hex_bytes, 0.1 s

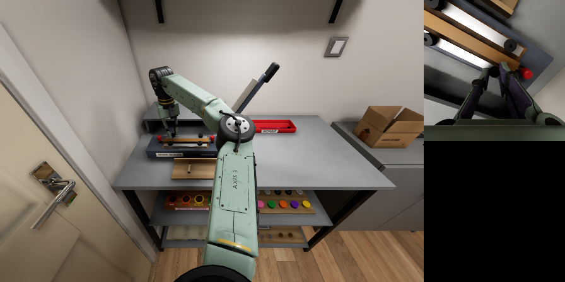R -183 416 589, 0 100 0, -89 0 -47, 20. Base. Head 0 38. Camera 509, 0 62 78, 100 0 0

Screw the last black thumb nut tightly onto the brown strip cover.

8047FD7FE800800ABAE1C800800800800800
